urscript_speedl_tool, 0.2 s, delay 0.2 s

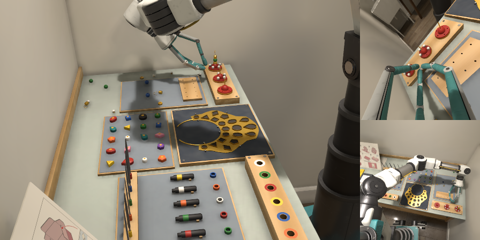R 58 595 1331, 74 67 1, -65 72 -24, 6, tips 0 -9 199, 9 5 200, -9 5 200. Base. Camera 658, -2 53 85, 100 4 0

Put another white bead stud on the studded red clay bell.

speedl(in_tool([0.044, -0.014, 0.059, 0.47, 0.04, 0.31]), a=5)
rq_move(255)
set_thumb([0.000, 0.000, 0.000])
set_index([0.000, 0.000, 0.000])
set_middle([0.000, 0.000, 0.000])
set_base([0.000, 0.000, 0.00])
